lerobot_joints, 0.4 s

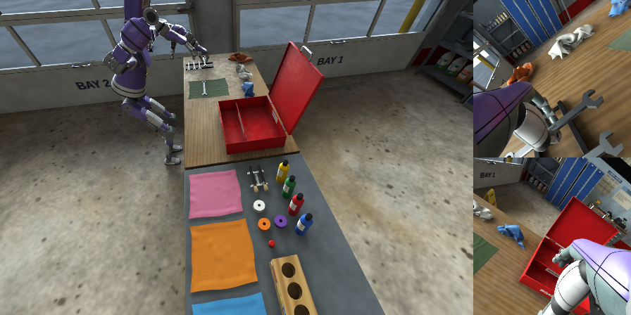R joints 32 106 35 98 104 -90 17, 409 -413 1265, 0 0 -100, 100 0 0, 96, tips 15 -12 123, 21 106 124, 4 106 125, -13 107 122. L joints 110 80 -96 121 53 -55 54, 486 316 917, 0 0 -100, -100 -1 0, 9, tips 16 -36 123, 21 -60 125, 5 -59 124, -12 -59 121. Torso joints 417. Base. Camera 578 -1569 1734, 6 64 -76, 99 -12 -2
{"right_j1.pos": 32.3, "right_j2.pos": 106.3, "right_j3.pos": 34.9, "right_j4.pos": 98.4, "right_j5.pos": 103.9, "right_j6.pos": -89.9, "right_j7.pos": 17.5, "right_grip.pos": 100, "right_thumb_x.pos": 14.9, "right_thumb_y.pos": -12.0, "right_thumb_z.pos": 123.1, "right_index_x.pos": 21.1, "right_index_y.pos": 105.7, "right_index_z.pos": 124.2, "right_middle_x.pos": 4.0, "right_middle_y.pos": 106.3, "right_middle_z.pos": 125.3, "right_ring_x.pos": -12.5, "right_ring_y.pos": 106.7, "right_ring_z.pos": 121.6, "left_j1.pos": 110.2, "left_j2.pos": 79.9, "left_j3.pos": -95.6, "left_j4.pos": 120.6, "left_j5.pos": 52.6, "left_j6.pos": -54.5, "left_j7.pos": 54.2, "left_grip.pos": 9, "left_thumb_x.pos": 16.0, "left_thumb_y.pos": -36.1, "left_thumb_z.pos": 122.9, "left_index_x.pos": 20.6, "left_index_y.pos": -60.2, "left_index_z.pos": 124.8, "left_middle_x.pos": 4.5, "left_middle_y.pos": -59.5, "left_middle_z.pos": 124.5, "left_ring_x.pos": -12.4, "left_ring_y.pos": -58.6, "left_ring_z.pos": 121.2, "t1.pos": 416.7, "forward.pos": 0.0, "left.pos": 0.0, "turn_left.pos": 0.0}

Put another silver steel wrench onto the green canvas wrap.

{"right_j1.pos": 32.4, "right_j2.pos": 106.4, "right_j3.pos": 35.0, "right_j4.pos": 98.3, "right_j5.pos": 103.9, "right_j6.pos": -89.9, "right_j7.pos": 17.4, "right_grip.pos": 100, "right_thumb_x.pos": 14.9, "right_thumb_y.pos": -12.0, "right_thumb_z.pos": 123.1, "right_index_x.pos": 21.1, "right_index_y.pos": 105.6, "right_index_z.pos": 124.3, "right_middle_x.pos": 3.9, "right_middle_y.pos": 106.3, "right_middle_z.pos": 125.3, "right_ring_x.pos": -12.6, "right_ring_y.pos": 106.7, "right_ring_z.pos": 121.6, "left_j1.pos": 112.3, "left_j2.pos": 72.4, "left_j3.pos": -94.1, "left_j4.pos": 126.4, "left_j5.pos": 50.5, "left_j6.pos": -64.5, "left_j7.pos": 64.0, "left_grip.pos": 0, "left_thumb_x.pos": 16.0, "left_thumb_y.pos": -52.1, "left_thumb_z.pos": 117.9, "left_index_x.pos": 20.6, "left_index_y.pos": -50.2, "left_index_z.pos": 121.8, "left_middle_x.pos": 4.7, "left_middle_y.pos": -54.9, "left_middle_z.pos": 122.6, "left_ring_x.pos": -12.2, "left_ring_y.pos": -57.0, "left_ring_z.pos": 121.5, "t1.pos": 416.2, "forward.pos": 0.0, "left.pos": -0.1, "turn_left.pos": 0.0}
